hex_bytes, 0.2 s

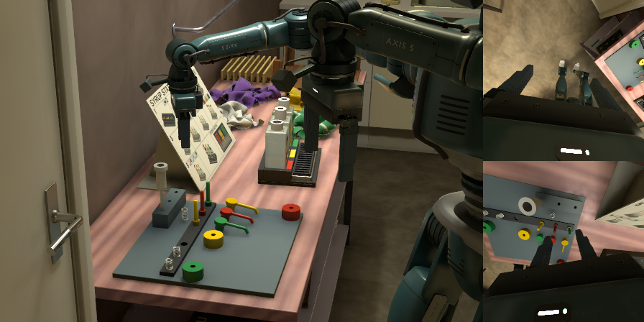R -135 677 1748, 0 100 0, -19 0 98, 46. L 129 446 1077, 0 100 0, -33 0 95, 110. Base. Camera 884, 0 39 92, 100 0 0

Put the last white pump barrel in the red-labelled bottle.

9B268083880080080095B800800800800800800000800800800
